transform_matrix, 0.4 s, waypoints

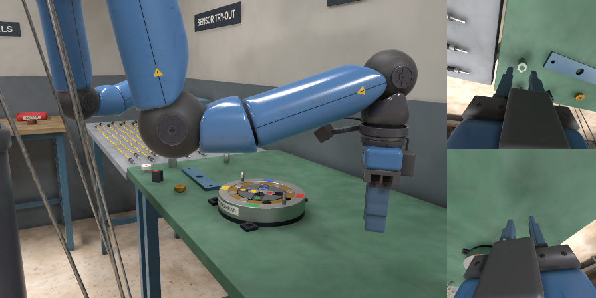R 413 -389 947, 0 0 -100, -78 -63 0, 31. L 398 341 926, 0 -1 -100, 2 -100 1, 36. Base. Camera -86 -719 1188, 53 82 -23, 84 -54 0
right matrix: 0.628 -0.778 0.001 0.413 -0.778 -0.628 0.000 -0.389 0.001 -0.001 -1.000 0.947; gripper: 0.031
left matrix: 1.000 0.015 0.002 0.398 0.015 -1.000 -0.012 0.341 0.001 0.012 -1.000 0.926; gripper: 0.036
base: 0.000 0.000 0.000

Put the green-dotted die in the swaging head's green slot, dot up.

right matrix: 0.629 -0.778 0.000 0.413 -0.778 -0.629 -0.001 -0.389 0.000 0.000 -1.000 0.947
left matrix: 1.000 0.005 0.000 0.398 0.005 -1.000 -0.004 0.346 0.000 0.004 -1.000 0.922
